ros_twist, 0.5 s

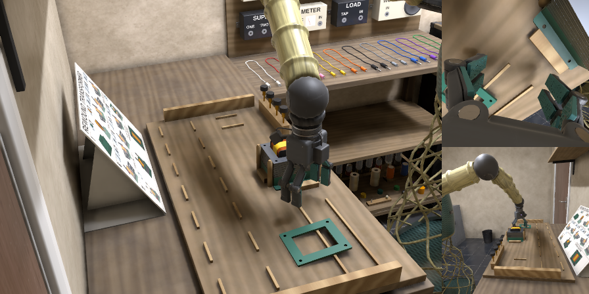R 750 28 66, -1 3 -100, -97 -25 0, 97. Camera 1353 739 728, -41 -76 -51, -86 50 -5

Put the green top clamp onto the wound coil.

twist: {linear: {x: 0.073, y: 0.129, z: 0.001}, angular: {x: 0.07, y: 0.04, z: 1.17}}
gripper: {position: 0.111}
